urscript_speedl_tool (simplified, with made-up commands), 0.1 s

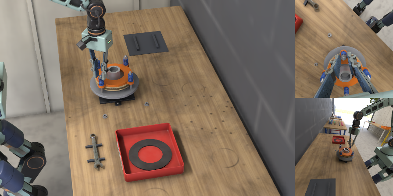R -187 1089 1497, 0 100 1, -92 -1 39, 22. Base. Camera 1231, 0 63 78, 100 1 0

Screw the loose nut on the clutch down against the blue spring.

speedl(in_tool([0.007, -0.001, -0.002, -0.01, 0.05, -2.20]), a=5)
rq_move(215)
set_base([0.000, 0.000, 0.00])
